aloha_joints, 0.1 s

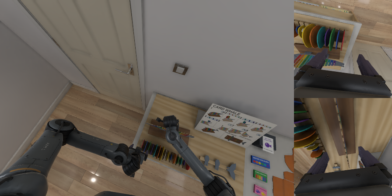R joints 4 15 -45 93 31 -98 112, 355 -157 189, -4 -25 -97, 99 -17 0, 94. L joints 39 30 -113 116 -24 -75 121, 197 56 201, 33 -8 -94, 24 97 0, 94. Torso joints 771. Base. Camera 218 8 1040, 39 5 -92, 13 -99 0
[0.688, 0.522, -1.972, 2.016, -0.419, -1.310, 2.106, 1.00, 0.062, 0.260, -0.782, 1.623, 0.544, -1.716, 1.959, 1.00, 0.771, 0.000, 0.000, 0.000]

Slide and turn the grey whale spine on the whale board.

[0.688, 0.522, -1.972, 2.017, -0.419, -1.310, 2.106, 1.00, 0.053, 0.229, -0.744, 1.554, 0.535, -1.656, 1.930, 0.57, 0.771, 0.000, 0.000, 0.000]
